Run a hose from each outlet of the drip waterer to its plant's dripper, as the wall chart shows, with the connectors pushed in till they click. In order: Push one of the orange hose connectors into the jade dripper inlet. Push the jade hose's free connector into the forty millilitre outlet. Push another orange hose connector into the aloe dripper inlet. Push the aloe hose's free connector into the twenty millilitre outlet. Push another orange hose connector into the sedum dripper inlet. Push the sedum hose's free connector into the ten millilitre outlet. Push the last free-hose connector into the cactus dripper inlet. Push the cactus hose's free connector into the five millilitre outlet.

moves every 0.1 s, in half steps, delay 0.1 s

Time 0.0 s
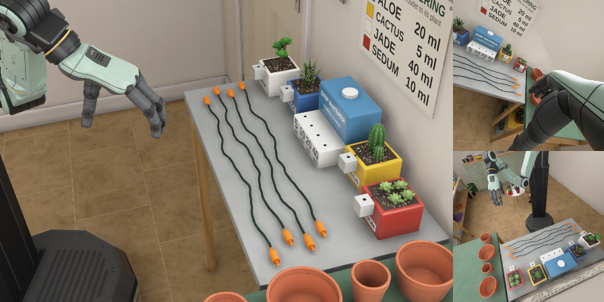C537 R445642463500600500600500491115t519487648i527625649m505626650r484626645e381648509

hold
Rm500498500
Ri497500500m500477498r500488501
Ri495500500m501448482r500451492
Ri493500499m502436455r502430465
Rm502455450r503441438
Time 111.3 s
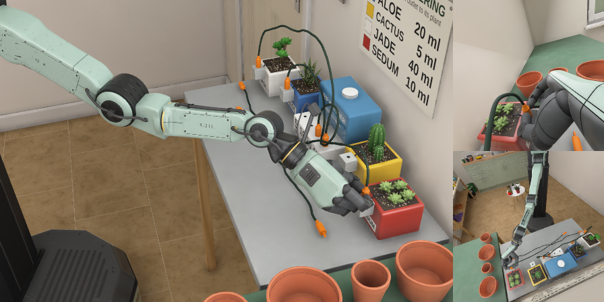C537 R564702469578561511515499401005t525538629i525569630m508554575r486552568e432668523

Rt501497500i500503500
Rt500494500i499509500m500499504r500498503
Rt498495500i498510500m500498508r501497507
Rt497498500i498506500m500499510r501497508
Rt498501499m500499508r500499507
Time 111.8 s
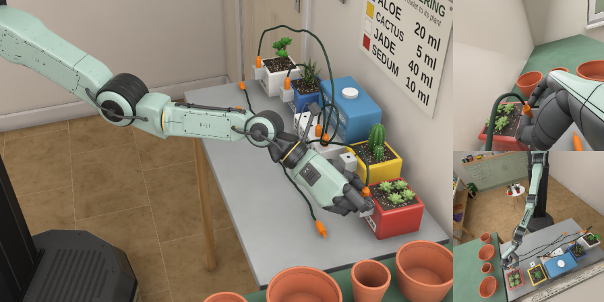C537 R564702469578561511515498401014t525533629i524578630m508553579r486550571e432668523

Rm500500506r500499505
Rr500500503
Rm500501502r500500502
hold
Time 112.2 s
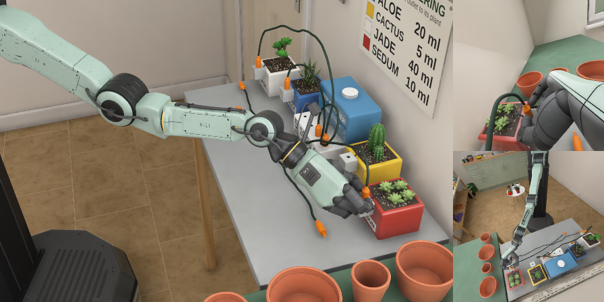C537 R564702469578561511515498401013t523534628i523580630m508552589r486549579e432668523

hold
R494496499
R487488499t500498500i500502500
R473478499500498500500t499494500i499505500
R461472502500496500500t499491502i499508500
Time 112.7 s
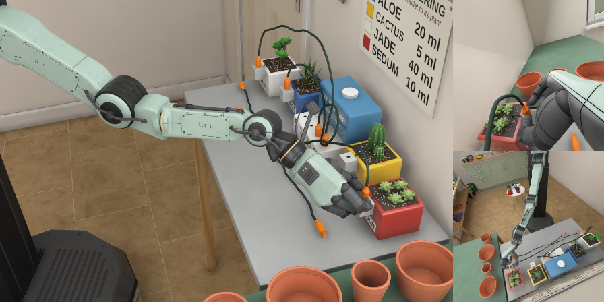C537 R563701469578561511515499401014t523533628i523580630m508553589r486549580e431670524

R452468508498492501500t498489504i498510503
R447464514498490501500t497489509i497510508
R443462519498488501500t496490513i498509512
R437460525497484502500t497492512i499505511
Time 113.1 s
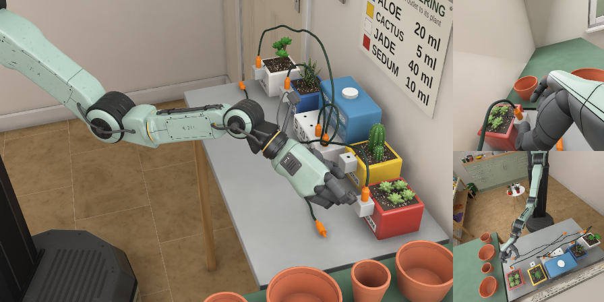C537 R553694470577562514519498402032t521521633i521592635m508553589r486549580e423682524

R431458529497482502500t499497507i500505508
R428460536497478502500t500499503
R427464553493468504500t500501500
R428474572492458506500t501501500
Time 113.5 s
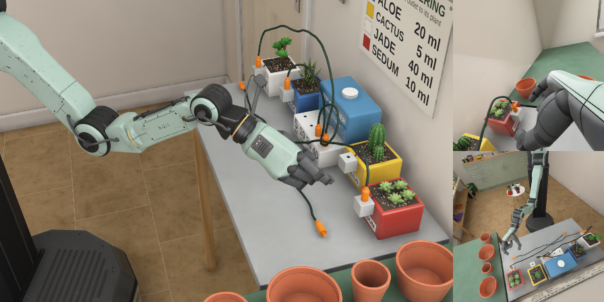C537 R537685477574563521531495405043t518514645i520600647m508553589r486549580e413692525

R437490590490448507500t501499500
R448502602488442508500
R455510609488440508500t499498500
R457514613488438508500
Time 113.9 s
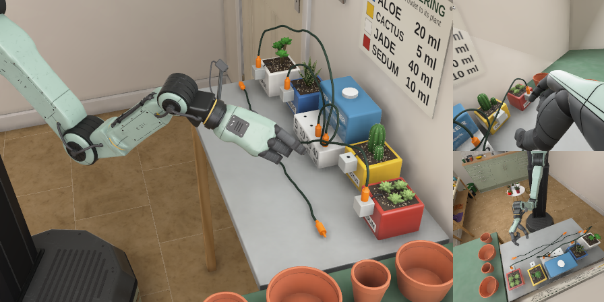C537 R523682497560569540562490423044t519514645i520600647m508553589r486549580e405699527

R458514614488438508500
R460516616489438509500
R463520618491440508500
R467524620490444507500
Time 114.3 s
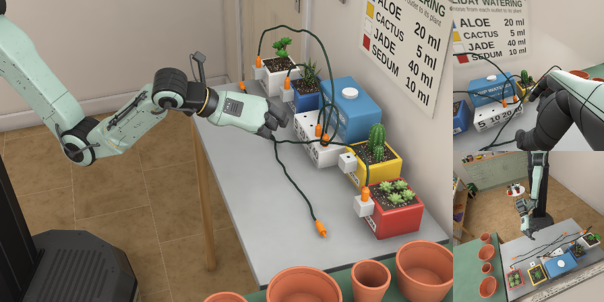C537 R512686523535577554590488459045t518513645i520600647m508553589r486549580e403701530

R473530621490448507500
R475534625491450508500
R477536624491452508500
R477538621492452506500
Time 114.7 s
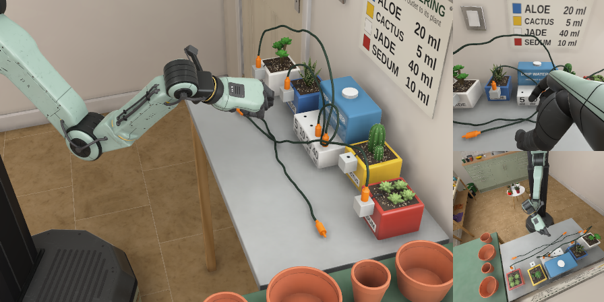C537 R505692550509583556600491498045t518513645i520600647m508553589r486549580e405702536

R481542612492454506500
R484544595492458506500
R487544571493464504500
R491540547495472503500
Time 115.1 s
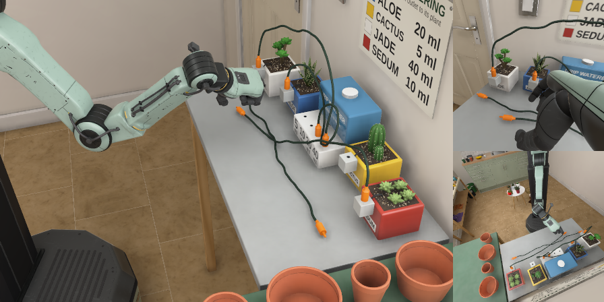C537 R499702573487586549595497532045t518513645i520600647m508553589r486549580e408701544

R495530525497482502500
R497518509498490501500
R499508503
R501504502500498500500
